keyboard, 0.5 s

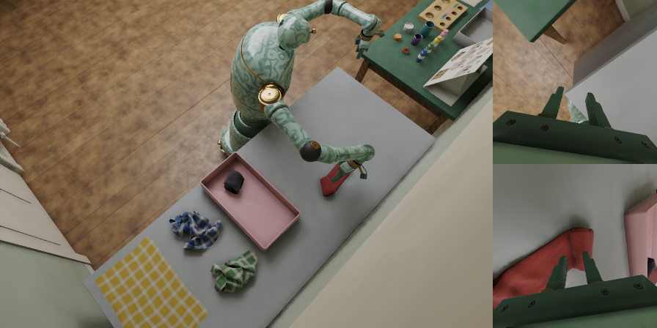R 450 1474 576, -45 84 -31, -68 -55 -48, 29. L 643 1393 1318, -1 100 0, -12 0 -99, 42. Base. Camera 2322, 0 91 41, 100 0 0

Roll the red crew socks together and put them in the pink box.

R> a10 r18 s7 i11 l16 z14
